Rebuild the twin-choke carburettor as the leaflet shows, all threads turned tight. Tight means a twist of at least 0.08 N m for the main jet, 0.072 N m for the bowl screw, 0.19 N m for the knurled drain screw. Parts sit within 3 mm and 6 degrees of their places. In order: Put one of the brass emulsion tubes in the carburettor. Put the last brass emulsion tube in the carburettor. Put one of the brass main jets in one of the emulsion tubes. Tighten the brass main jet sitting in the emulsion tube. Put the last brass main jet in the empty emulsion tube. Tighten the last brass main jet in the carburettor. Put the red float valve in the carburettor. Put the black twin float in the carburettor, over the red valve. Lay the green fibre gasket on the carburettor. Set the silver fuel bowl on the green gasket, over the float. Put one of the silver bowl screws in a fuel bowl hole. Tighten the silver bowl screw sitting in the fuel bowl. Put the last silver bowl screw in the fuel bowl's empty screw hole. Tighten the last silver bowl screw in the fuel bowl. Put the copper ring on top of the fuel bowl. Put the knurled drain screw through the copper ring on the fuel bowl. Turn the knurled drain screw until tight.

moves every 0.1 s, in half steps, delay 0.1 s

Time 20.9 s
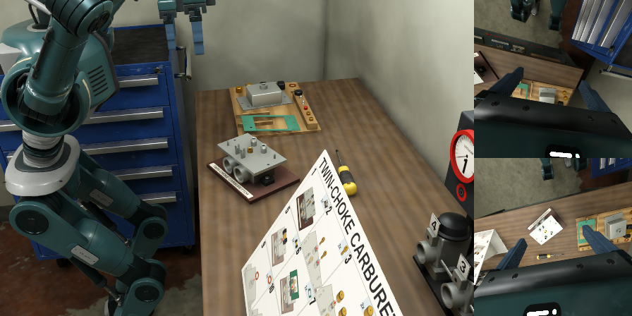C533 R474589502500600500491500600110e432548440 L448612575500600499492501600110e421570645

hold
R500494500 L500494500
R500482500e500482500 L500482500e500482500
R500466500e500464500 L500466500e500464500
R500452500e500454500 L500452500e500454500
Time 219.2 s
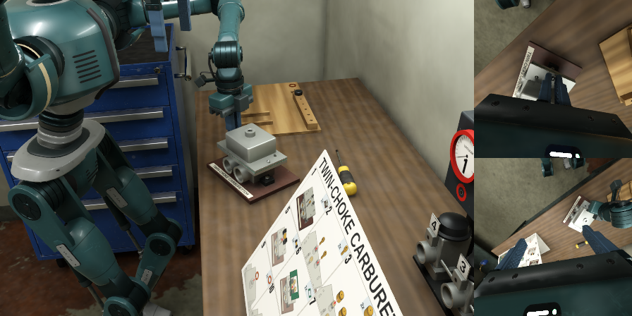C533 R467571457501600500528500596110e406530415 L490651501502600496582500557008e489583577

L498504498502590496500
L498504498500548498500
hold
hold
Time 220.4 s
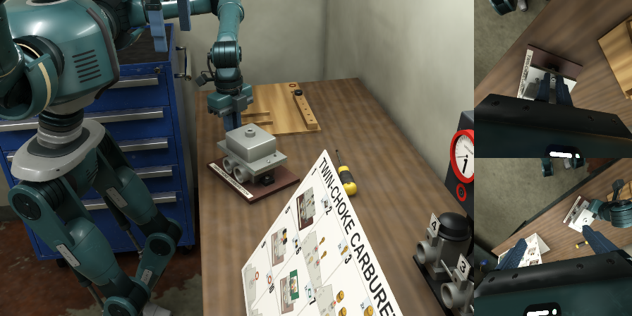C533 R467571457501600500528500596110e406530415 L489651501502600496569501573012e489583578

L502504498496386502500
L502504498496386502500
L500504498498386504500
L500504498496388504500e500500500
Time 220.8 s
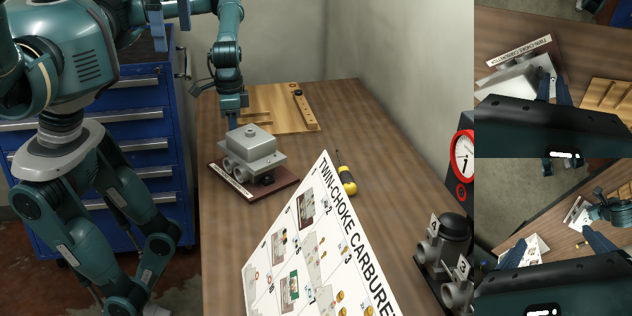C533 R467571457501600500528500596110e406530415 L489651501503600496492504600013e489583578

L500504498496388502500
L500504498496388502500
L500504498496388504500
L500504498496388504500e500500502
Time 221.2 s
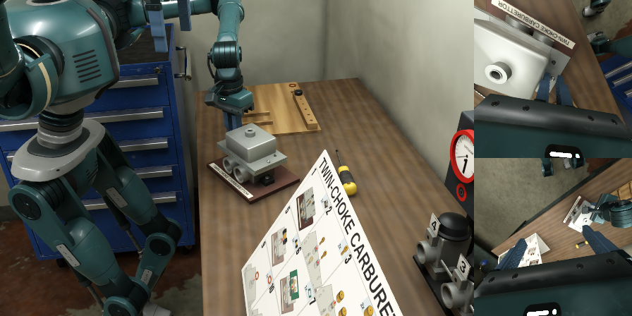C533 R467571457501600500528500596110e406530415 L489651501502600497422504562013e489583577

L500504498496386502500
L500504496496386502500
L500504498496386502500
L500504498496388502500e500498500
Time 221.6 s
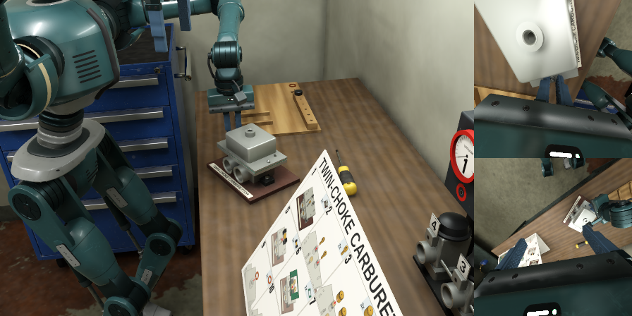C533 R467571457501600500528500596110e406530415 L489651501502600497401501484013e489583577

L500504498496386502500
L502504498496386502500
L502504498498388502500
L502504498498386502500
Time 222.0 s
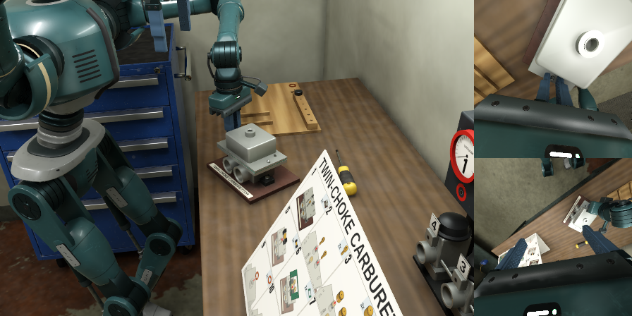C533 R467571457501600500528500596110e406530415 L489651501502600496445498417013e489583578

L500504498496386502500e500498500
L500504498496388502500
L502504498496396502500
L502504498498432502500
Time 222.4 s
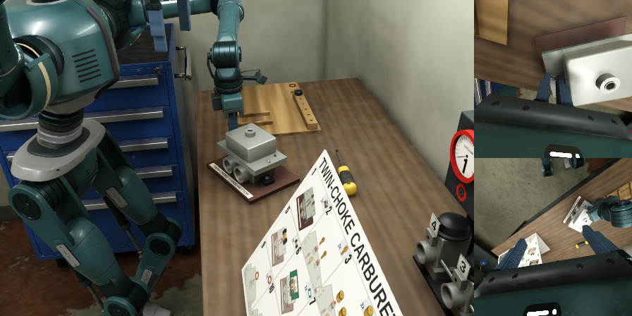C533 R467571458501600500528500596110e406530415 L489651501502600496524496403013e489582577

L500504498500474502487
hold
hold
hold
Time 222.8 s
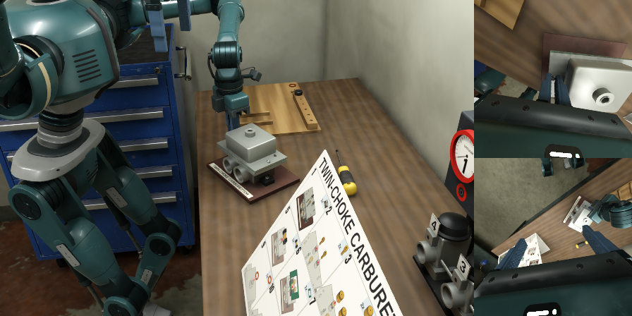C533 R467571457501600500528500596110e406530415 L489651501502600497543496410008e489583577

L500504498500526498500
L500504498500570498500
L500504498502602498500e500498502
L500504498502614498500
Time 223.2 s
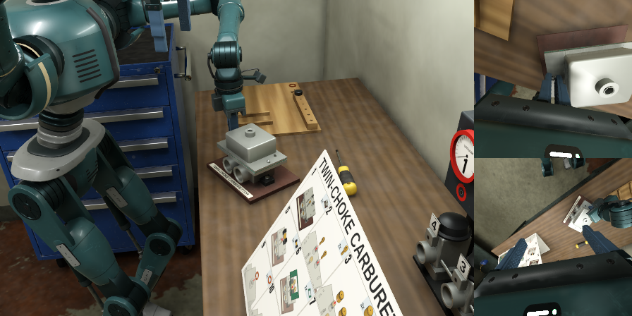C533 R467571457501600500528500596110e406530415 L489651501502600497513496401008e489583577

L500504498502616496500
L500504498502616496500
L500504498502616498500
L500504496502616498500e500500500
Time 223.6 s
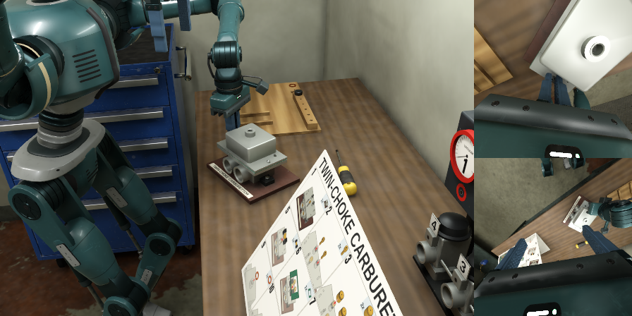C533 R467571457501600500528500596110e406530415 L489651501502600497436499423008e489583577

L500504496502614496500
L500504496502614496500
L500504496502618496500
L498504496502616498500
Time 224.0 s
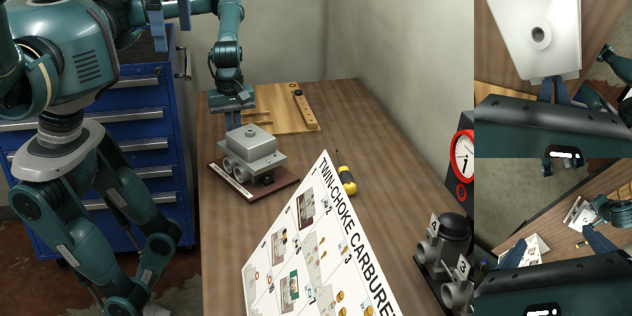C533 R467571457501600500528500596110e406530415 L490651501502600497400502495008e489583578

L498504496502616498500e500498500
L498504496502616498500
L498504496502618496500
L498504496502616498500
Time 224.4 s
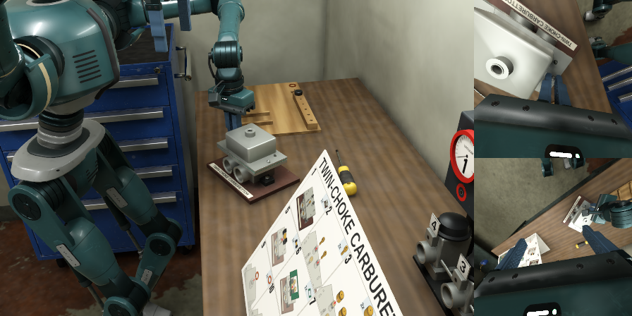C533 R467571457501600500528500596110e406530415 L490651501502600496429504570008e489582578

L498504498504614498500
L498504498504616498500
L498504498502616498500e500500500
L498504498502614498500
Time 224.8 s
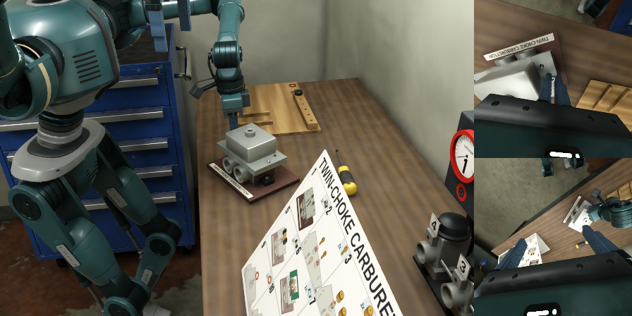C533 R467571457501600500528500596110e406530415 L490651501503600497504503600007e489583577

L498504498502614498500
L498504498504614498500
L498504498504618498500
L498504498504616498500e500496498
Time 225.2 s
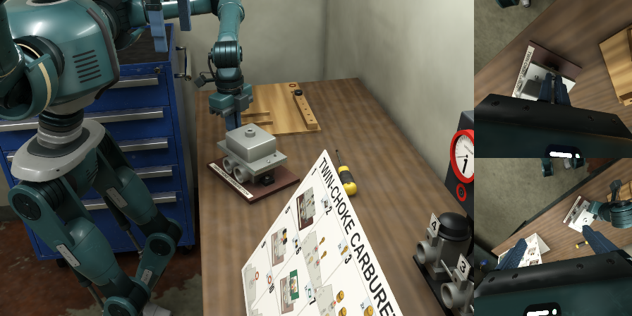C533 R467571457501600500528500596110e406530415 L490651501502600496576500565007e489583578

L498504500502590498500
L498504500502548500500
hold
L498504502500504500500
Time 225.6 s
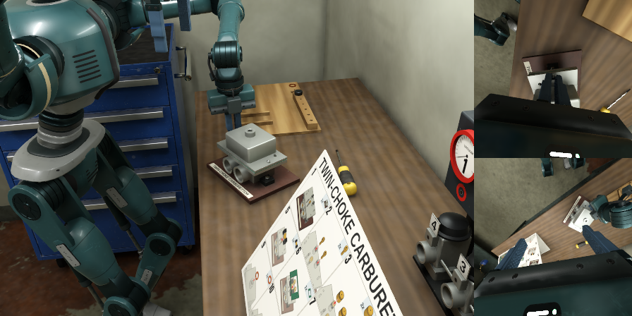C533 R467571457501600500528500596110e406530415 L490651501502600496598499520008e489582577

hold
hold
L498504502502502500510
L498504502502502500505
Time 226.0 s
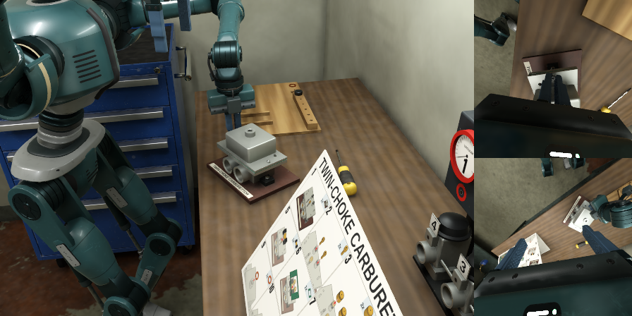C533 R467571457501600500528500596110e406530415 L490651501503600496598498519008e489582578

hold
hold
hold
hold
L502476500
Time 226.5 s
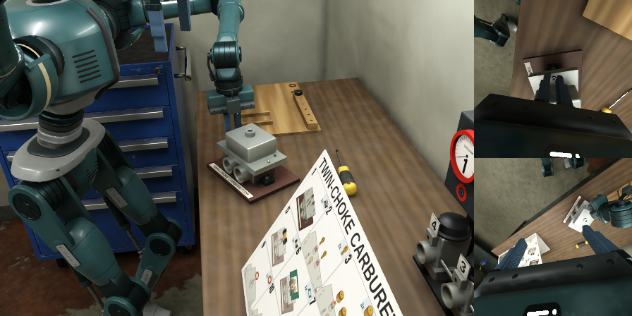C533 R467571457501600500528500596110e406530415 L489651501502600496598498519013e489582577

L502446504500500500500
L507420514500492500500
L512418529500484500500
L521442545500476500500
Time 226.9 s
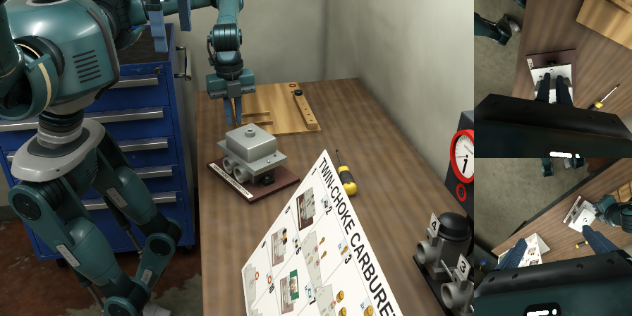C533 R467571457501600500528500596110e406530415 L490639503502600497597498523012e488578579

L526472562502468502500
L530496570502464502500
L531508572500464500500e482498563
L535512576500464500500
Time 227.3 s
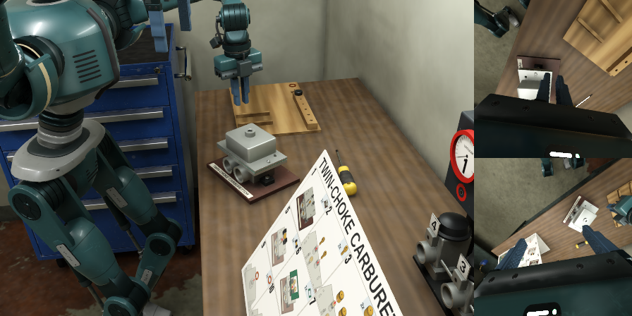C533 R467571457501600500528500596110e406530415 L496634516502600498589499545012e486575590

L537512583502464500523
L540518589502464502500
L542520593500466502500
L542520595500466500500
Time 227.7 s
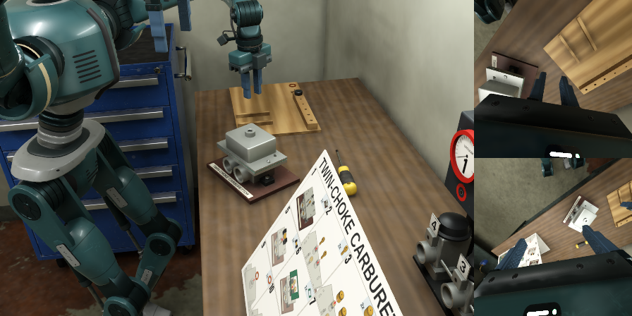C533 R467571457501600500528500596110e406530415 L505637534502600499574499567032e481576605

L542522597502466500500
L542522597502466500500
L540520593500466500500e467506544
L540520591500464500500
